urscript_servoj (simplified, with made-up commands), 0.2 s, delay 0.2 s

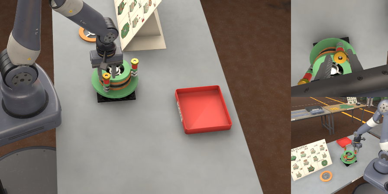R joints 4 22 117 0 40 98, 365 -22 945, 0 0 -100, -98 20 0, 38. Torso joints 541. Base. Camera -95 -1137 2277, 31 56 -77, 90 -44 5
servoj([0.0704, 0.3895, 2.0497, -0.0044, 0.6998, 1.7091])
rq_move(167)
set_torso([0.541])
set_base([0.000, 0.000, 0.0000])

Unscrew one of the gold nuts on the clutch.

servoj([0.0705, 0.3880, 2.0546, -0.0020, 0.6926, 2.5892])
